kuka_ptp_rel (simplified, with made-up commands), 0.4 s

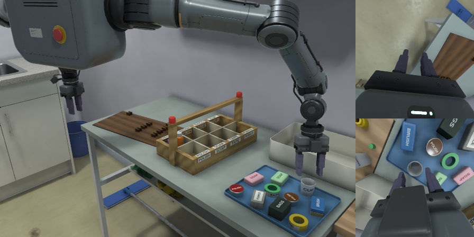R joints 76 74 -125 67 -54 8 -118, 290 -678 84, -19 -10 -98, -45 89 0, 55. L joints 78 72 -121 134 -60 -31 54, 233 310 147, -1 0 -100, 100 -2 -1, 34. Torso joints 563. Base. Camera -674 -751 666, 79 46 -40, 49 -87 -3

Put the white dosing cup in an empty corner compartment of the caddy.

R: PTP_REL {A1 -6.57, A2 -3.44, A3 -0.27, A4 -4.64, A5 6.41, A6 2.72, A7 1.17}
L: PTP_REL {A1 -0.05, A2 -0.09, A3 -0.02, A4 -0.01, A5 0.05, A6 -0.04, A7 0.06}
